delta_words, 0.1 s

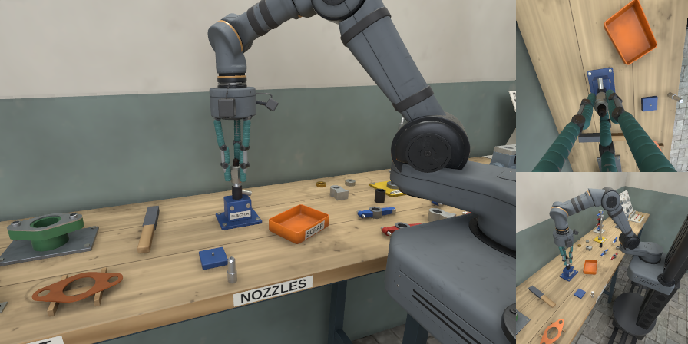R -55 233 682, 0 100 0, 79 0 -61, 26. Base. Camera 354, -1 32 95, 100 2 0

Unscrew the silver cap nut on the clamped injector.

R left 1 away 1 ccw 26 close 9 B500500500
